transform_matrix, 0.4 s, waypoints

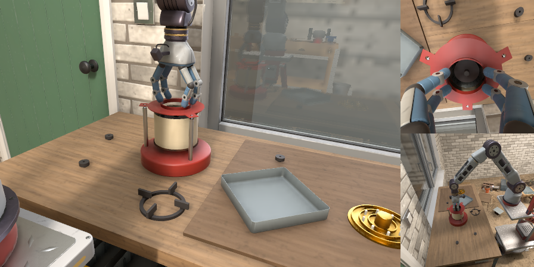R 785 3 190, 1 0 -100, 14 99 0, 60, tips 19 -38 146, 18 38 146, -18 37 146, -18 -40 147. Camera 119 -330 402, 86 33 -39, 38 -93 4
matrix: -0.991 0.136 0.006 0.785 0.136 0.991 0.002 0.003 -0.006 0.003 -1.000 0.190; gripper: 0.060; thumb: 0.019 -0.038 0.146; index: 0.018 0.038 0.146; middle: -0.018 0.037 0.146; ring: -0.018 -0.040 0.147

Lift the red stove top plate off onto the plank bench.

matrix: -0.991 0.136 0.006 0.785 0.136 0.991 0.002 0.002 -0.005 0.003 -1.000 0.213; gripper: 0.045; thumb: 0.018 -0.031 0.145; index: 0.018 0.020 0.143; middle: -0.018 0.019 0.143; ring: -0.018 -0.019 0.143
